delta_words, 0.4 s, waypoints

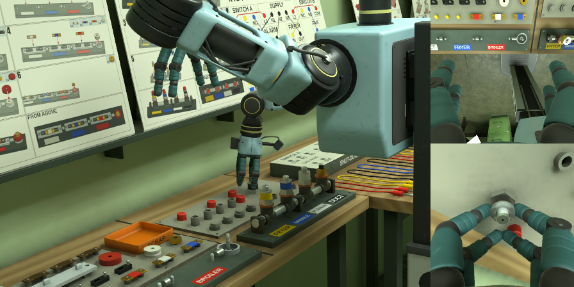R 55 564 1913, -14 99 -1, 6 0 -100, 23, tips 19 -19 131, 19 20 131, -19 6 127, -19 -7 127. L -67 209 1404, 0 100 0, 60 0 80, 112, tips 19 66 131, 19 -66 131, -19 -66 131, -19 66 131. Base. Camera 597, -1 23 97, 100 5 0

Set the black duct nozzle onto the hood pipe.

R right 1 up 35 near 1 close 15t500508498i500485495m500500499r500502500 L right 0 tipaway 0 B500500500
